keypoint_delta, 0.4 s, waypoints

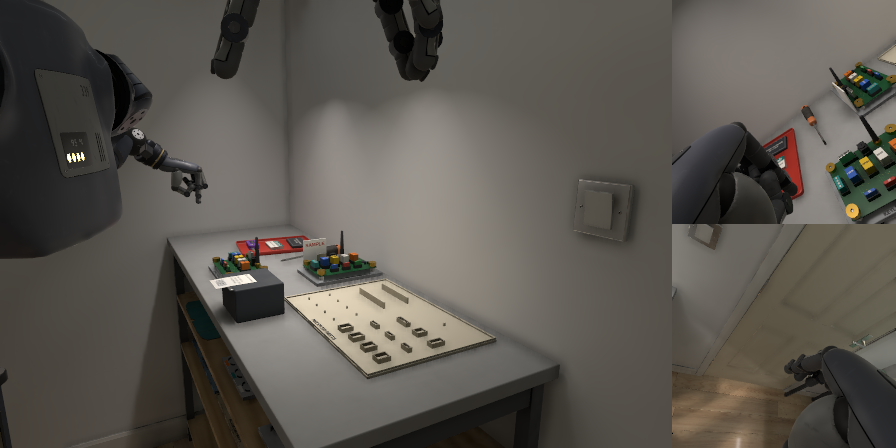R -10 -39 303, 0 100 0, 100 0 6, 96, tips 15 -12 123, 21 106 124, 4 106 125, -13 107 122, -28 104 102. L -387 205 1258, 23 97 11, -87 26 -43, 0, tips 21 -44 81, 17 -47 124, 6 -44 74, -10 -40 66, -22 -39 60. Base. Camera 414, 0 21 98, 100 0 0

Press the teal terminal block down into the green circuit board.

R500500501 L498498501499500498499500498t500500500i500500500m500500500r500500500l500500500 B500500500
